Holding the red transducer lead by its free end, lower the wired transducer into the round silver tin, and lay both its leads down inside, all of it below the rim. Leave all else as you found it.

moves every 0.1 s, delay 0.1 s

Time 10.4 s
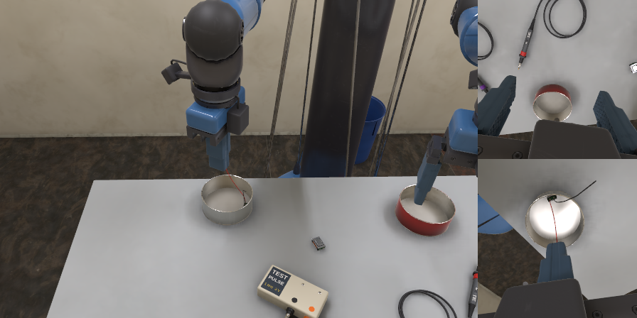C541 R492614382500600500453500412000e504567461 L575600348500600500405500531094e601565420

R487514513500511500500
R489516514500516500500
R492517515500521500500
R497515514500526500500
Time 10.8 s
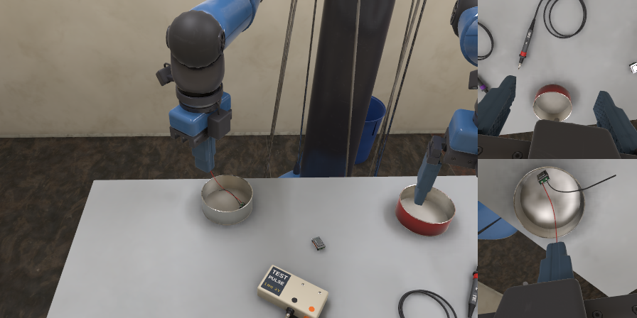C541 R487621388500600500435500424000e504567467 L576600348500600500405500531094e601565420

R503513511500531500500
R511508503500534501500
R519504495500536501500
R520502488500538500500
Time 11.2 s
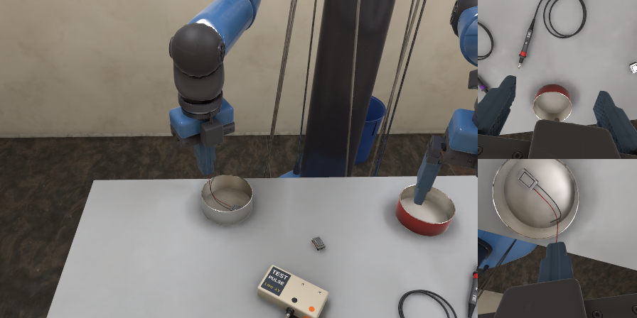C541 R489626391500600500407500463000e505568469 L575600348500600500405500531094e601565420

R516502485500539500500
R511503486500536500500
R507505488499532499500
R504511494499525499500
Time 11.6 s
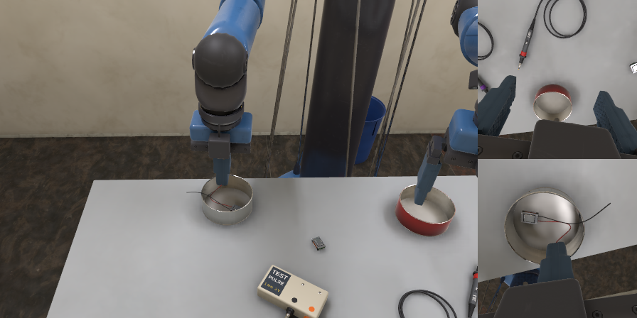C541 R496627385499600500402499518000e505567464 L576600348500600500405500531094e601565420

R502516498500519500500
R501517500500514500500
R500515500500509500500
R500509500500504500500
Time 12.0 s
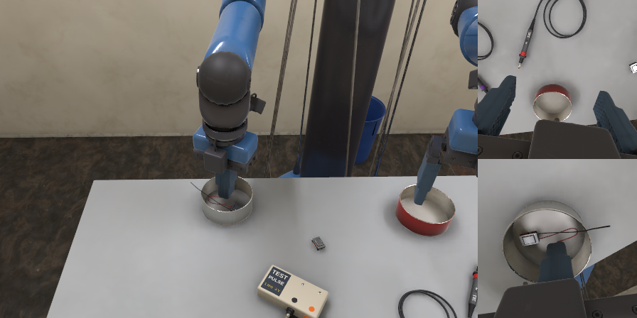C541 R497634384500600500410500544000e505567463 L576600348500600500405500531094e601565420

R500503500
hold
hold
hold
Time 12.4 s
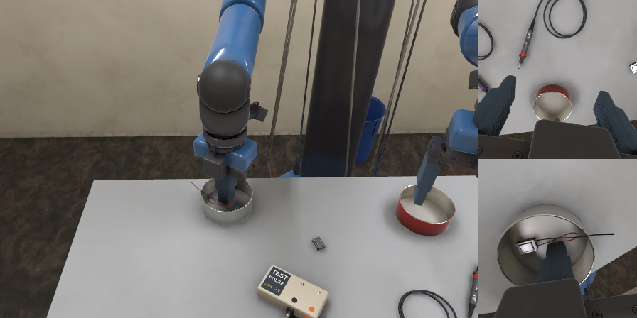C541 R497636384500600500411500546000e505567463 L576600348500600500405500531094e601565420

hold
R500499500500500500510
R500500500500500500508
R500500500
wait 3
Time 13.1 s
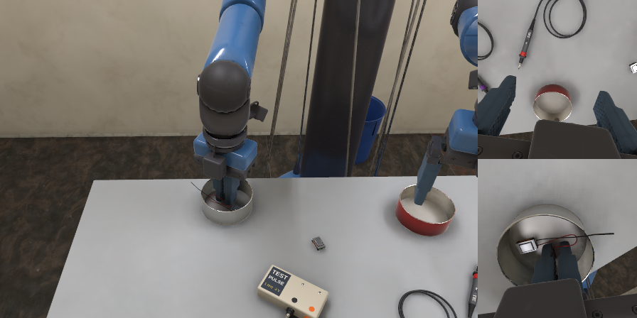C541 R497636384500600500411500546006e505567463 L576600348500600500405500531094e601565420

R500495500
R500487500
R500480500
R500476501
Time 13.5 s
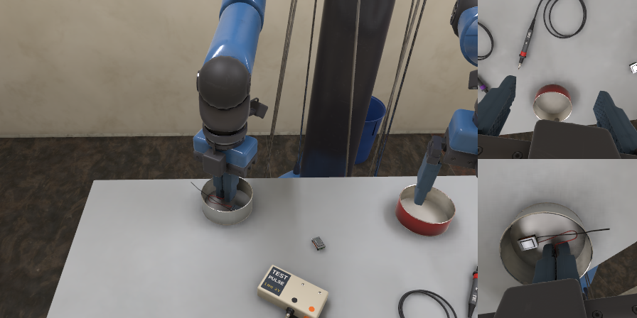C541 R497632384500600500411500546006e505567463 L576600348500600500405500531094e601565420

R496473498499506501500
R490471494497517502500
R483474489495527504512
R476481486494533506500
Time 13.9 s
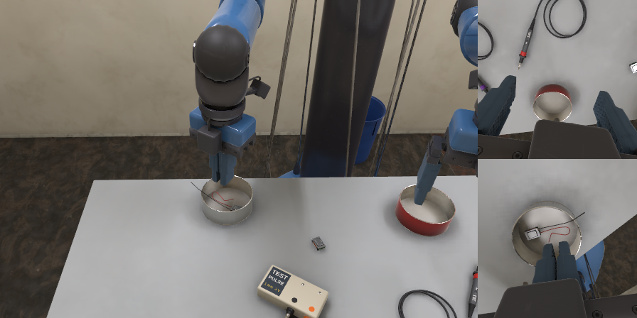C541 R494620382497600497421500561006e505567463 L576600348500600500405500531094e601565420

R474487486495533506500
R476491488496530506500
R483494491497522505500
R492497496499510503500
